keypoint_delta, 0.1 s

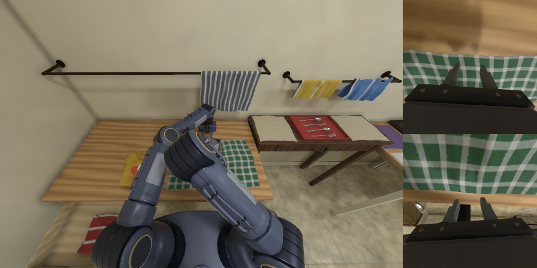R 52 707 290, 0 95 -32, 99 5 14, 46. L 41 706 595, 3 100 0, 100 -3 0, 45. Base. Head 0 49. Camera 1598, 0 75 66, 100 0 0

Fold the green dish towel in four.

R518516504499500499501495486 L525516500492502499492498499 B500500500 E499500
